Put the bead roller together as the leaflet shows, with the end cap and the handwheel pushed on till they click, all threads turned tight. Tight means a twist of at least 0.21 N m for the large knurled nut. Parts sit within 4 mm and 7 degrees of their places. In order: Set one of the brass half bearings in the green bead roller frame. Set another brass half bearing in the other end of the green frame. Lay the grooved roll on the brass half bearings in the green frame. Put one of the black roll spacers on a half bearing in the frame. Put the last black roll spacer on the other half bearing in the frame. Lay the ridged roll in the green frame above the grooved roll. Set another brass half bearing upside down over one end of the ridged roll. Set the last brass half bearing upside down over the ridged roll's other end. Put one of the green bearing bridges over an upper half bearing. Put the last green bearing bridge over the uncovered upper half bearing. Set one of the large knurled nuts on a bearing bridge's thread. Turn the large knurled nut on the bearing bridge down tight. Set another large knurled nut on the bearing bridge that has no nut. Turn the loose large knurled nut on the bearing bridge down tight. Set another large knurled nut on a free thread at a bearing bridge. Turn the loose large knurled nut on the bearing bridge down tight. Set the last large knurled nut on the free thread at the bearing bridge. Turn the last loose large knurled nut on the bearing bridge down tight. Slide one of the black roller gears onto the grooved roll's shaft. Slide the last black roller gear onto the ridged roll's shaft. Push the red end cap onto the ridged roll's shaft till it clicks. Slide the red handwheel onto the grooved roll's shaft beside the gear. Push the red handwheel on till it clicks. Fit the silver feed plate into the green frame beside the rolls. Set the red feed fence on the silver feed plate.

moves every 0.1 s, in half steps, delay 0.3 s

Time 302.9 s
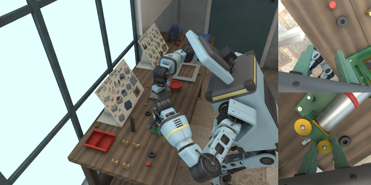C538 R521735523500600500415500448026e570686582 L515722435500600500462500593042e551699374

R500504500500614500500
R500504500500614500500e505482497
R500504500500612500500
R500504500500614500500
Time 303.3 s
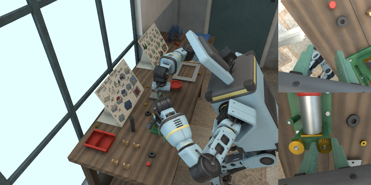C538 R521735523500600500408500540026e571682581 L515722435500600500462500593042e551699374

R500504500500614500500
R500504500500604500500e507478493
R500504500500590500500
R500504500500580500500
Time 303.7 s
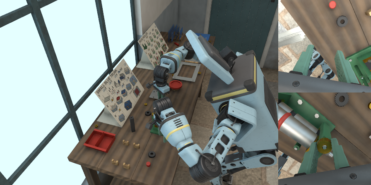C538 R521735523500600501469499595026e572678580 L515722435500600500462500593042e551699374

R500504500500578500500
R500504500500578500500
R500504500500578500500
R500504500500564500500
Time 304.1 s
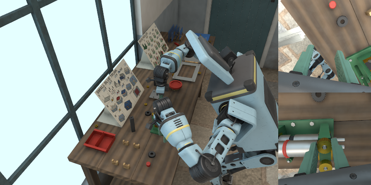C538 R521735523500600501534499594026e574674579 L515722435500600500462500593042e551699374

R500504500500544500500
R500504500500532500500
R500500500500490500500
hold
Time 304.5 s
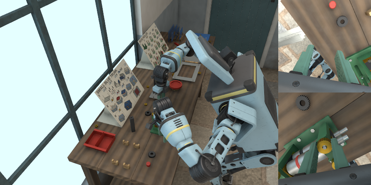C538 R521735523500600501575499566026e574672578 L515722435500600500462500593042e551699374

hold
hold
hold
R500502500500534500500
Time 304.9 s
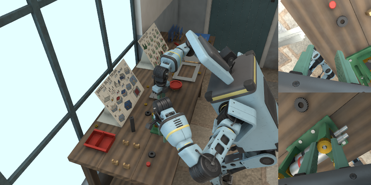C538 R521735523500600501575499567026e574672578 L515722435500600500462500593042e551699374

R500502500500570500500
R500502500500586500500
R500502500500582500500
R500502500500552500500
hold
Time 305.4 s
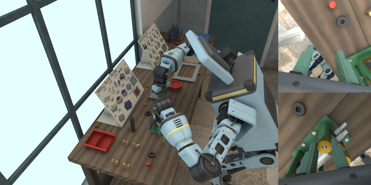C538 R521735523500600501592499540026e575670577 L515722435500600500462500593042e551699374

hold
hold
R500502500500502500516
hold
